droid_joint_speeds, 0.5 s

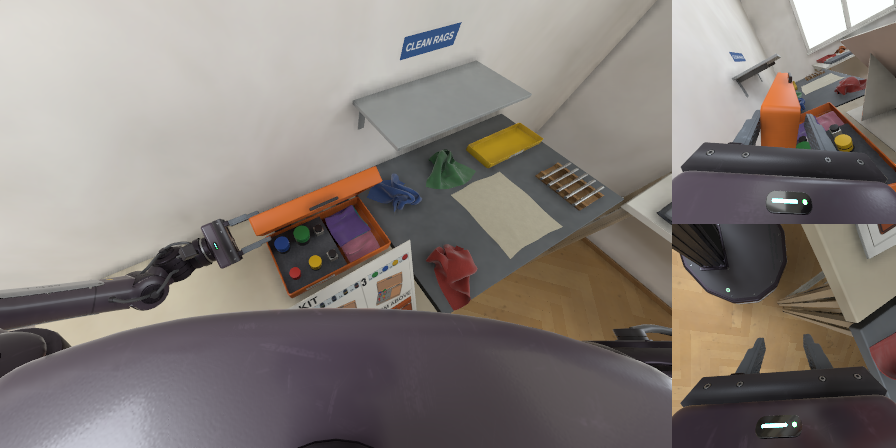R joints 3 90 -99 119 19 -19 -8, 102 -337 -9, 20 15 -97, 98 -2 20, 55. L joints 60 80 -125 109 42 40 30, 396 193 226, 48 -88 0, -75 -41 -52, 60. Torso joints 834. Base. Head 0 60. Camera 119 0 728, 50 0 -87, 0 -100 0

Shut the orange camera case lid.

[0.00, 0.00, 0.00, 0.00, 0.00, 0.00, 0.00, 0.50, 0.06, 0.04, -0.08, 0.10, -0.29, 0.00, -0.61, 0.39, 0.000, 0.000, 0.000, 0.000, 0.00, 0.00]
